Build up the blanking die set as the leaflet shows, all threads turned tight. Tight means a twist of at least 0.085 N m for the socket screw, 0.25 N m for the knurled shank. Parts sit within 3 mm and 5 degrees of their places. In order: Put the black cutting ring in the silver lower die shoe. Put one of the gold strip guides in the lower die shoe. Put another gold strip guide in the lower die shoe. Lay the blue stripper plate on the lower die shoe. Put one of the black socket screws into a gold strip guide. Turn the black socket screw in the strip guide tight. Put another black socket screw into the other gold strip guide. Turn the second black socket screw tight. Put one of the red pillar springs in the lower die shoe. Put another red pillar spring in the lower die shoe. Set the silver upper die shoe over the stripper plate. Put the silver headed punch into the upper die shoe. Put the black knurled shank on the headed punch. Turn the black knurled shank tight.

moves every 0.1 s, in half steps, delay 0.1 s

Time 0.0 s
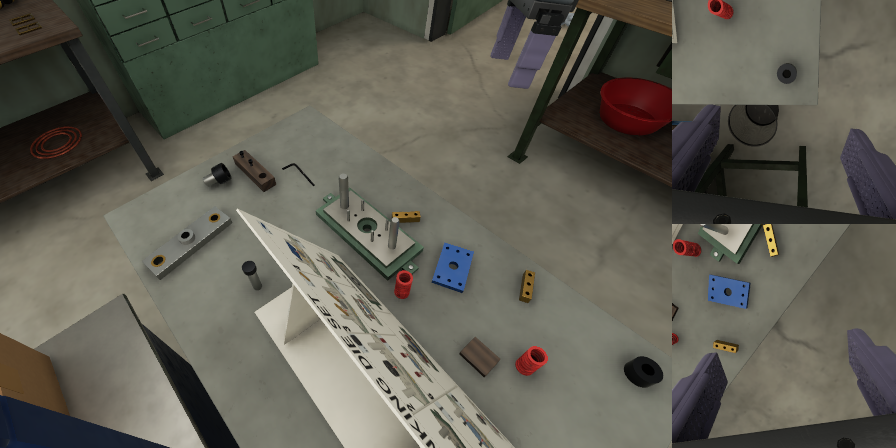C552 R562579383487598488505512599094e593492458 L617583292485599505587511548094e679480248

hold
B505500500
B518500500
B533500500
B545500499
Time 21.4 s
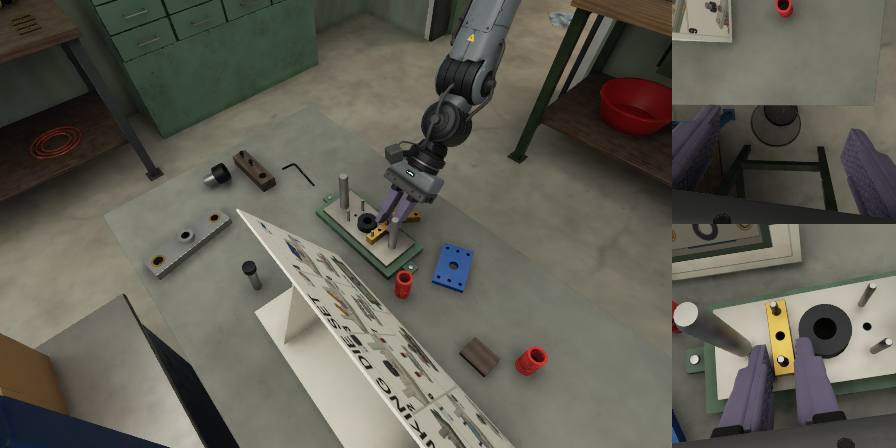C552 R517647361453578459435501576020e572527422 L594583273485599505587511548094e656480229

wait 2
R505486505500506500500
R514472511502512500518
R527470521502528500500
R538478525502544500500
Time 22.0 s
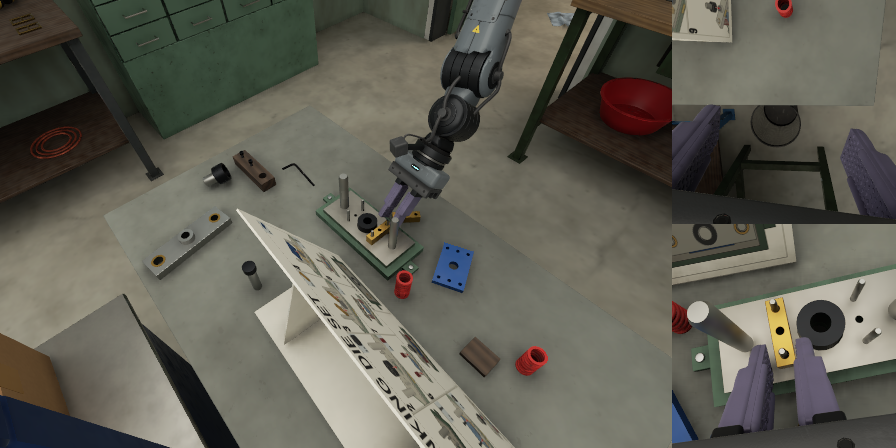C552 R519643363450578463441500581020e572525425 L594583273485599505587511548094e656480229

R552488527500556502500
R556494530499560504500
R552498529499554506500
R543500524499544508500
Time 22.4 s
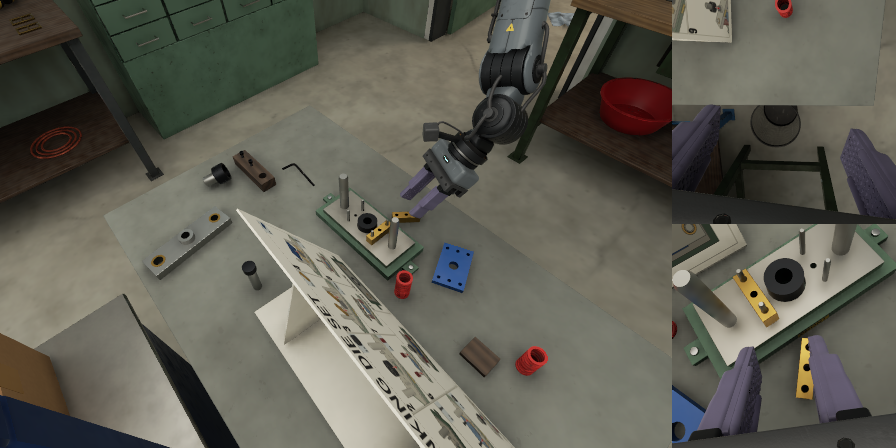C552 R531640369438577487478499598038e575525429 L594583273485599505587511548094e656480229

R532500516499532506500
R521500510499522504500
R509500506
R504500503500504502500
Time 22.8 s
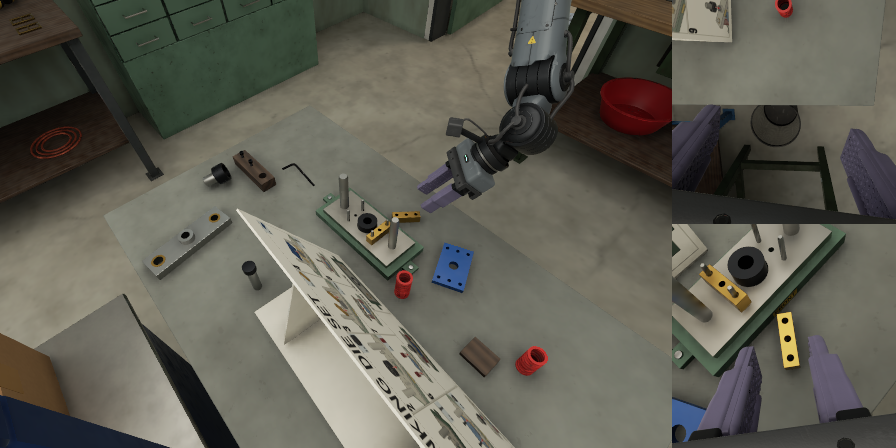C552 R537640372433575500500500600038e578529428 L594583273485599505587511548094e656480229

hold
hold
R488516500500498500500
R480534499
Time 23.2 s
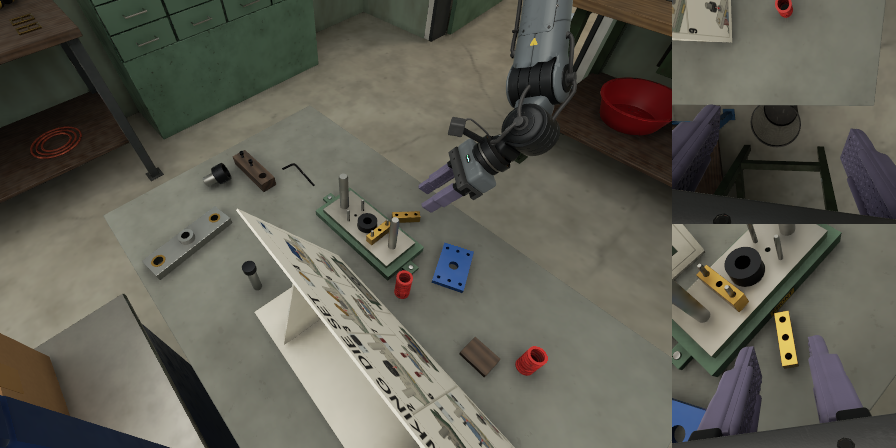C552 R537641373433574501501500600038e578530428 L594583273485599505587511548094e656480229

R482544499500498500500
R488548498e503526472
R494540501500498500500e502522474
R496526499
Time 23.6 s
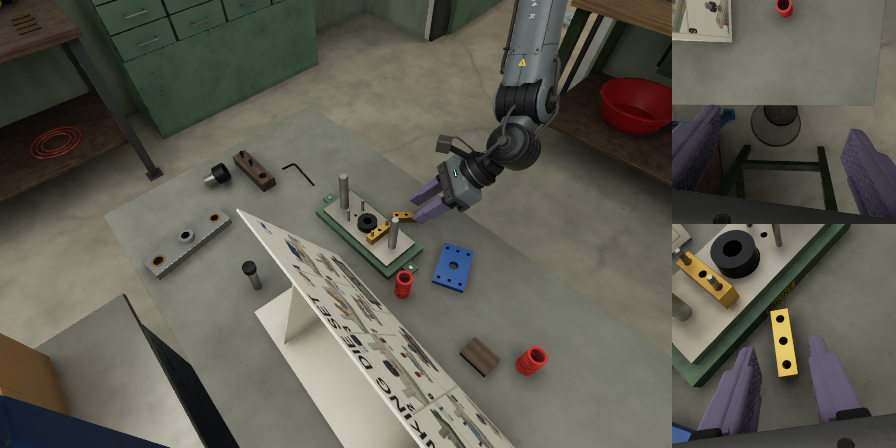C552 R533650372433574500500500600038e579535423 L594583273485599505587511548094e656480229

R502514502
R502504500
hold
R498498500500500500462
R500500500
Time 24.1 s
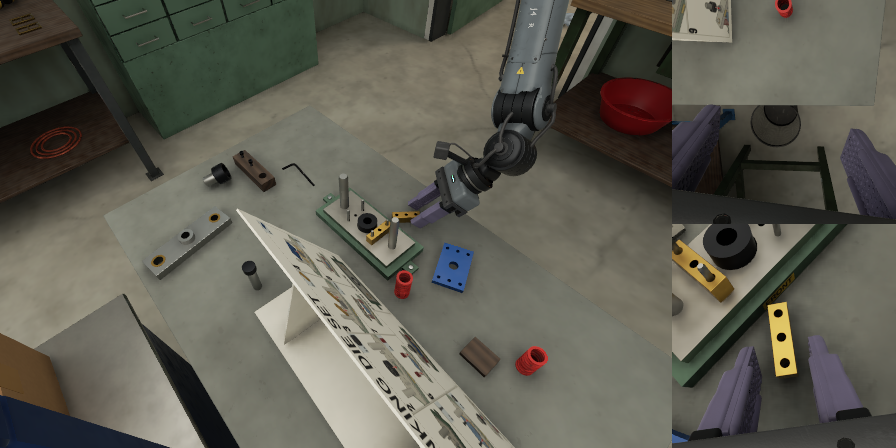C552 R533653373433574500499500600038e580537421 L594583273485599505587511548094e656480229

hold
hold
hold
hold
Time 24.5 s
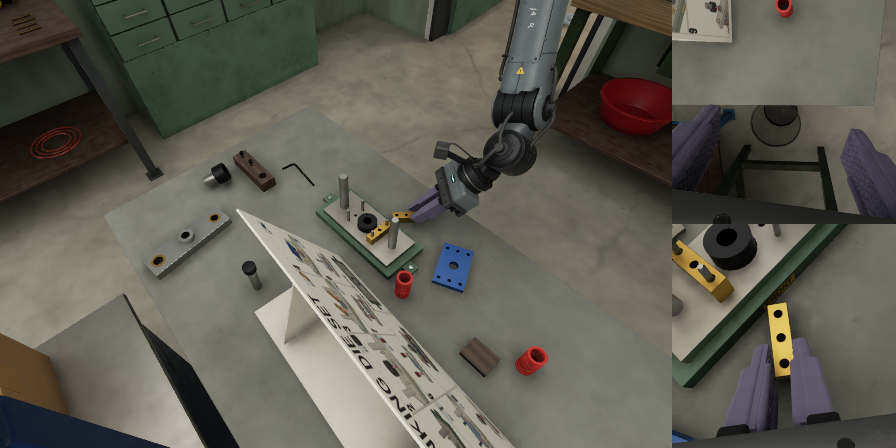C552 R533653373433574500499500600016e580537421 L594583273485599505587511548094e656480229

hold
hold
R498478500
R492454501500494498500
R469436503501474496500
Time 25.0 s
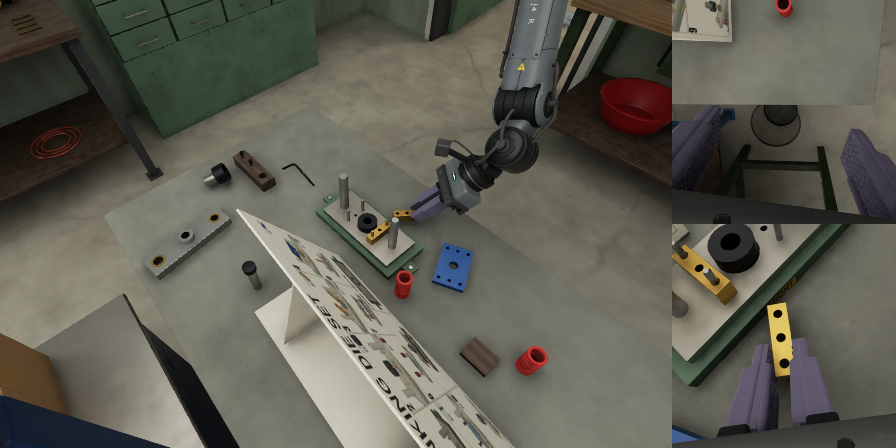C552 R533650372433574499499500600015e579536422 L594583273485599505587511548094e656480229

R448428505501452496500
R425432509500438498500
R411446511498434500500
R412470507498438502500
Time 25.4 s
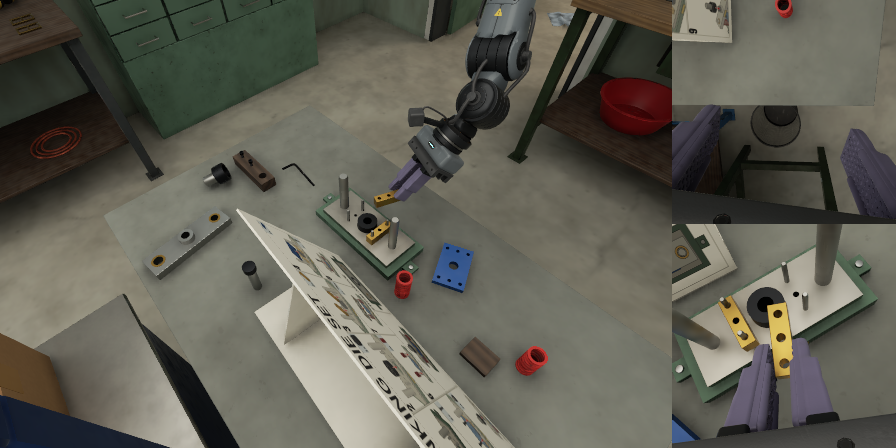C552 R520636374440576476462500593015e574520431 L594583273485599505587511548094e656480229

R422492503497448504500
R450512497497468504500
R476522496500488502500
R493516495
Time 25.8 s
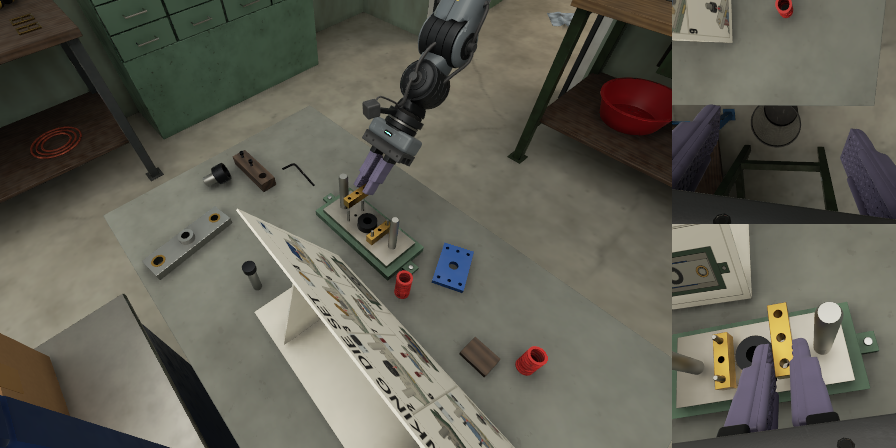C552 R506635375449574456435500576015e572518430 L594582273485599505587511548094e656480229

hold
hold
hold
R500508500500498502500
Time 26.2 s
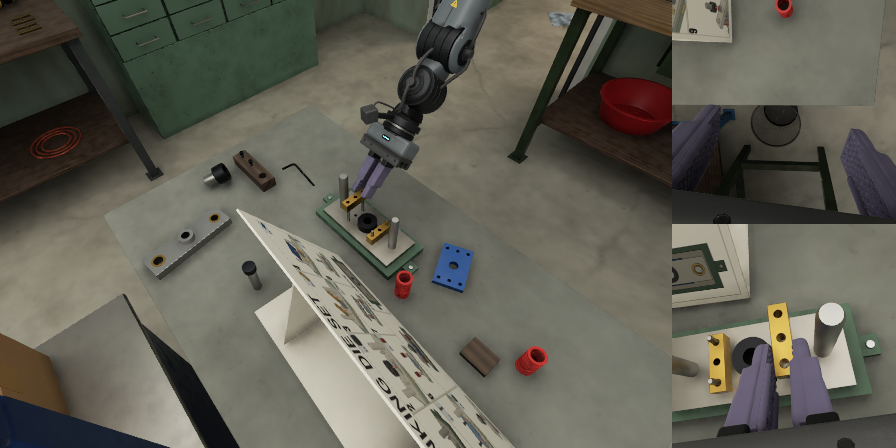C552 R506637374449574457435500576015e572520429 L594583273485599505587511548094e656480229

R500514502
R502514502
R500510502
hold
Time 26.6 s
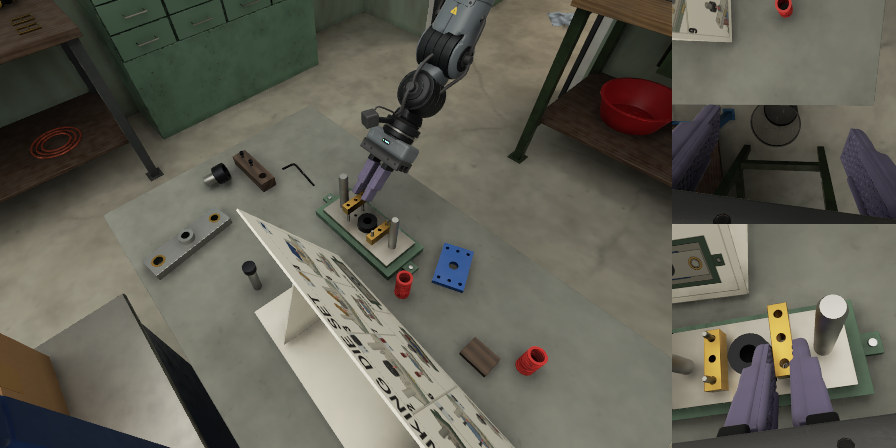C552 R506639374449574456434500575015e572522427 L594583273485599505587511548094e656480229

hold
hold
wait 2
R500516500
R500532500
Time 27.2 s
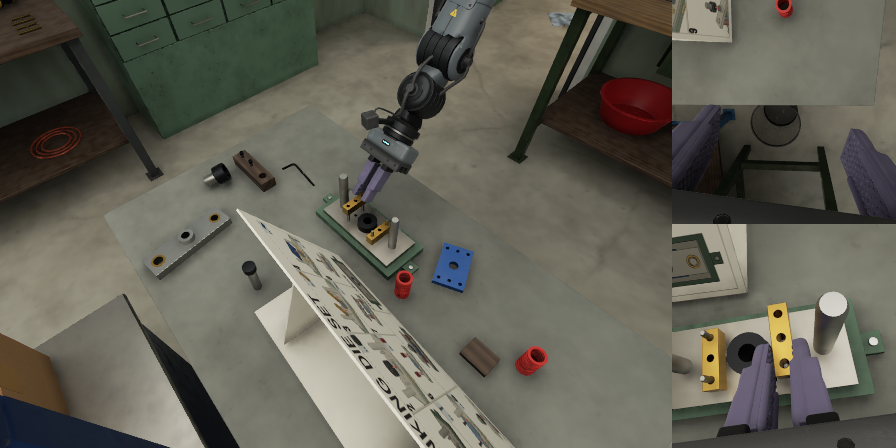C552 R506640374449574456434500576015e572522427 L594583273485599505587511548094e656480229

R500534500
R500526500
R500512500
R500502500
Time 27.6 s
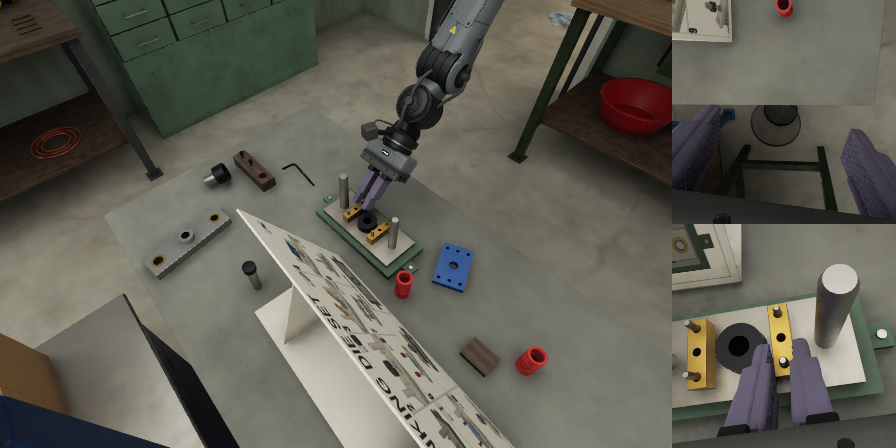C552 R506646374449574456434500576015e574528423 L594583273485599505587511548094e656480229

hold
hold
R500500500500500500510
R500500500500500500505
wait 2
